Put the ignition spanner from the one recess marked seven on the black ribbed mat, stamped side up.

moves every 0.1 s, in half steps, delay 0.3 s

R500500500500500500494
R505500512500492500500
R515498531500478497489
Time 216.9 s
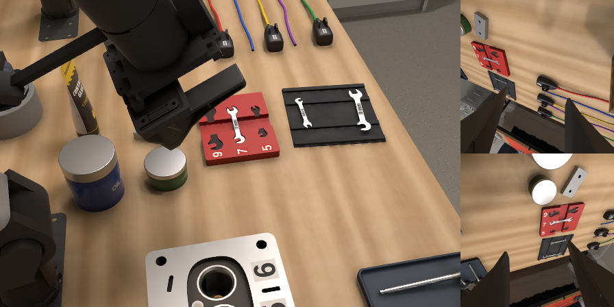C546 R483587348526590536456479587075 L463586436547580462501542591075

R532498558501456493500
R551500585502436486487
R568510608505416478500
R578522627509402474487
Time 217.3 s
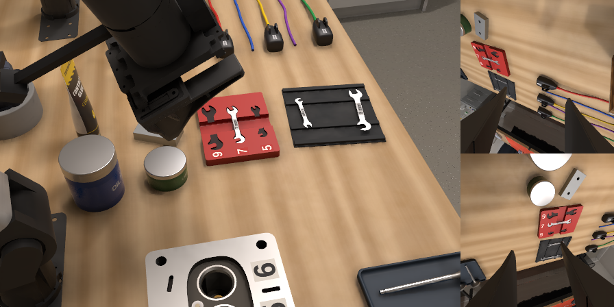C546 R483587351523590536450479584058 L463586436547580462501542591075

R580542631513392469500
R578562630516386466492
R567578615520388464500
R555588596523394464500
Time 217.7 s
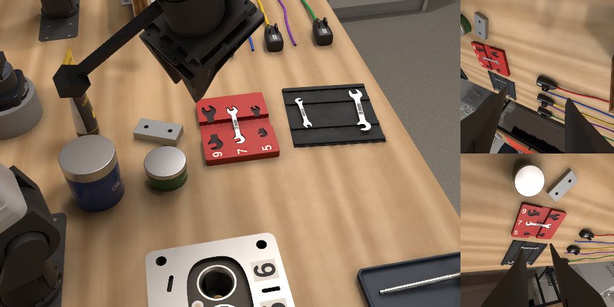C546 R492590366511589544420482557032 L463586436547580462501542591075

R541584575524408468500
R529572556523424473500
R522552542521442476500
R515534531517458480500
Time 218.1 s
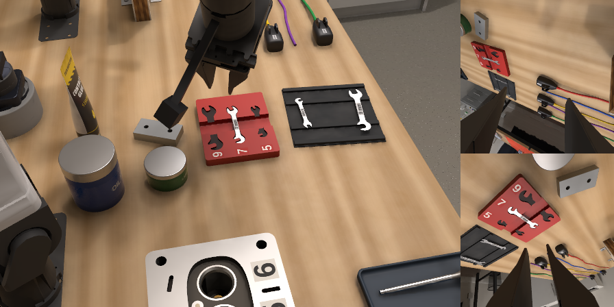C546 R498604379497586551401489512024 L463586436547580462501542591075

R512518523513472485500
R509508518511482491500
hold
hold
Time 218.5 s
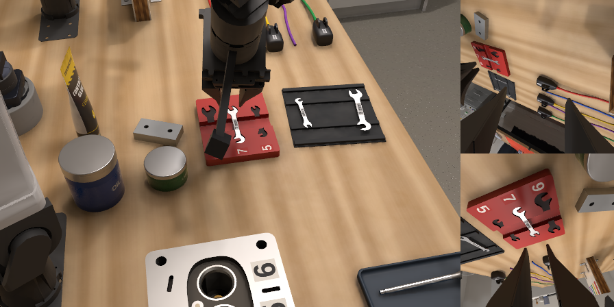C546 R500611383491583555401497489024 L463586436547580462501542591075

R502504507
R502518510503494497500
R502536513503492497500
R505546512504490495500
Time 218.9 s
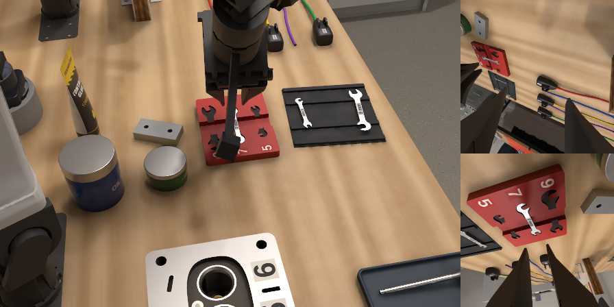C546 R501611384491582557401499486024 L463586436547580462501542591075

R508548512505488494500
R511540512508486491500
R508530512508486491500
R508520512
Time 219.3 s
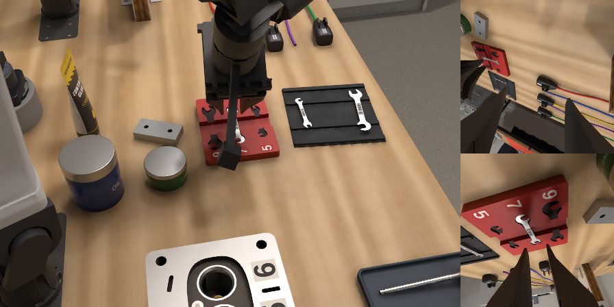C546 R500618385489583555401499483024 L463586436547580462501542591075

R507512511
hold
hold
R503502505
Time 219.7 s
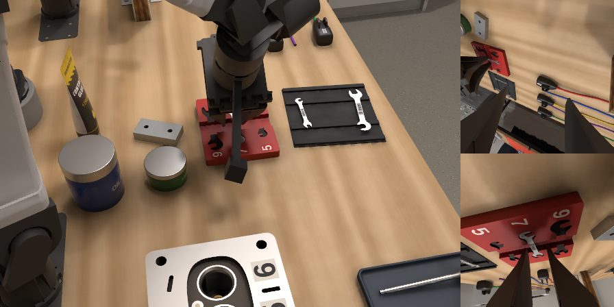C546 R501622385489582556402501479024 L463586436547580462501542591075

hold
R502502504504498498476
hold
hold
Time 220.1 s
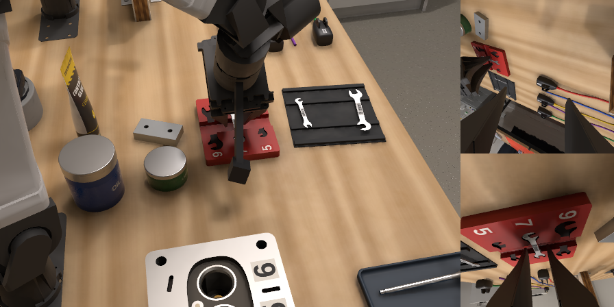C546 R501622386489582557402503478024 L463586436547580462501542591075

R500500506
R500498506
R502490504
R505478504
R515460507
R529446509502500501500
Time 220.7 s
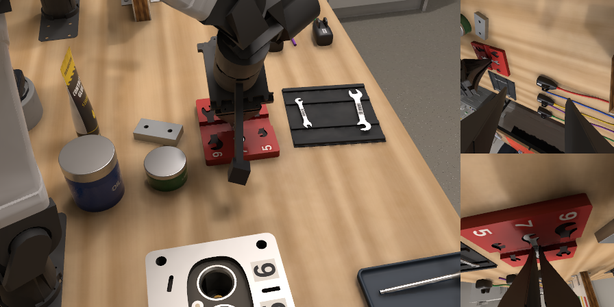C546 R501622386489581557402503478006 L463586436547580462501542591075

R559444514500504503500
R585454515499506504500
R605472516496506505500
R615490516495506506500
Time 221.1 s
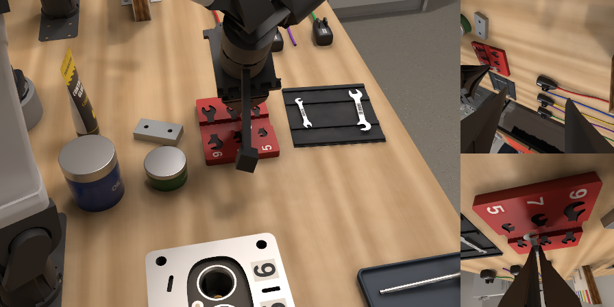C546 R507615388492580559402506479006 L463586436547580462501542591075

R608508516496506507500
R593524511496504507500
R567534507496504507500
R546538505
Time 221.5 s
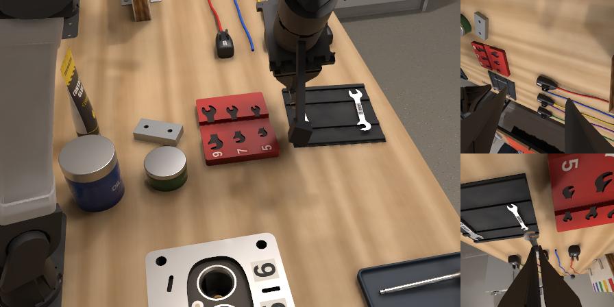C546 R526611392496581559401506485006 L463586436547580462501542591075

R526536504
R512530502499500504500
R504520501
hold
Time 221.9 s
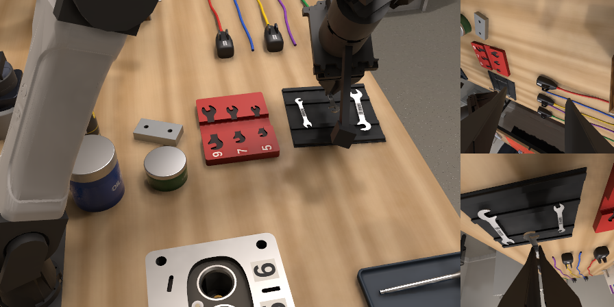C546 R536616393496582558401504487006 L463586436547580462501542591075

hold
hold
R503512503
R502520501504500498500
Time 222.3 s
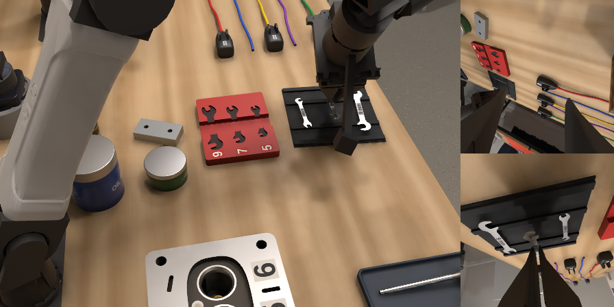C546 R536618392495582557401502488006 L463586436547580462501542591075

R500526503
R502526504
R506518508
R508512506
hold
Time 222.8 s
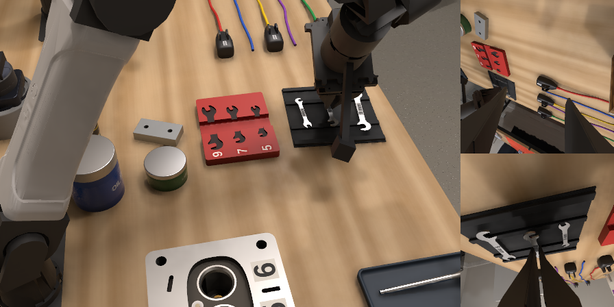C546 R536622392494582557401501488006 L463586436547580462501542591075

hold
hold
hold
R502502504503498500515
